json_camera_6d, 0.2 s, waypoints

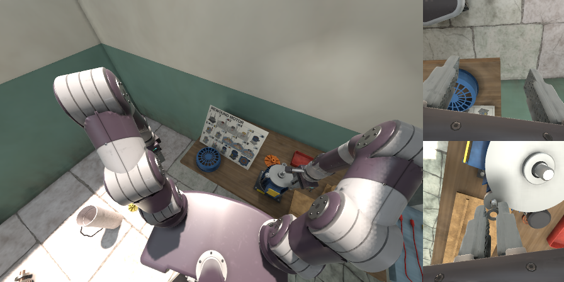R 410 211 690, 1 57 82, 3 -82 57, 14. L -274 67 704, 0 57 82, -72 -57 39, 80. Base. Camera 914, 0 -57 -82
{"right": {"position": [0.410, 0.211, 0.690], "rotation": [-0.999, -0.024, 0.025, 0.034, -0.823, 0.567], "gripper": 0.014}, "left": {"position": [-0.274, 0.067, 0.704], "rotation": [-0.694, 0.593, -0.407, -0.719, -0.572, 0.394], "gripper": 0.080}, "base": [0.000, 0.000, 0.000]}

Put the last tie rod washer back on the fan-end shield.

{"right": {"position": [0.410, 0.217, 0.699], "rotation": [-0.999, -0.025, 0.024, 0.034, -0.823, 0.567], "gripper": 0.008}, "left": {"position": [-0.274, 0.068, 0.704], "rotation": [-0.695, 0.593, -0.407, -0.719, -0.572, 0.394], "gripper": 0.080}, "base": [0.000, 0.000, 0.000]}
